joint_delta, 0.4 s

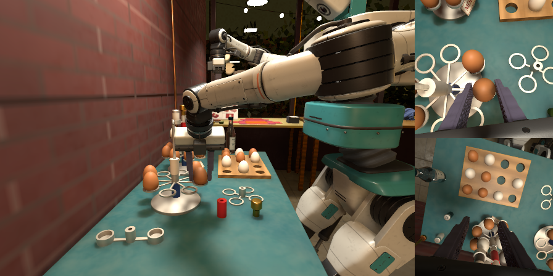R joints 115 55 -98 102 -74 100 -133, 441 -280 308, 0 0 -100, 0 100 0, 56. L joints 77 36 -90 87 -84 62 -42, 509 81 91, 1 -42 -91, -100 -4 0, 43. Torso joints 291. Base. Camera 483 698 339, 1 -98 -21, -100 0 -1

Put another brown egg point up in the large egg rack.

L503501501502501503502516 B500500500
